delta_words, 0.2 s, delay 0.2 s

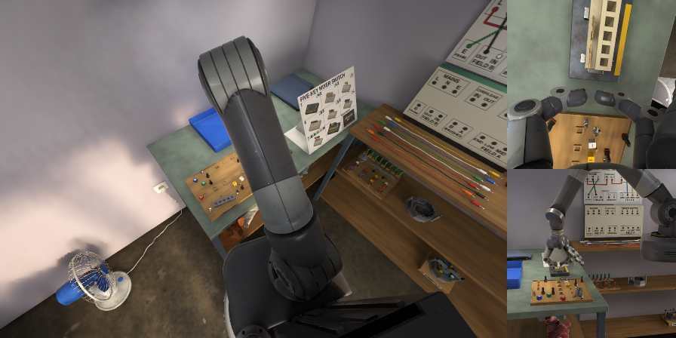R 43 763 609, 21 97 11, 68 -7 -73, 10, tips 0 -18 157, 30 123 158, 0 14 159, -30 121 161. Camera 830, 0 82 57, 100 0 0

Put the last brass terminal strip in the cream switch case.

R right 62 up 19 away 55 tipaway 8 cw 5 tipright 12t500501501i500501499m500501501r500504497
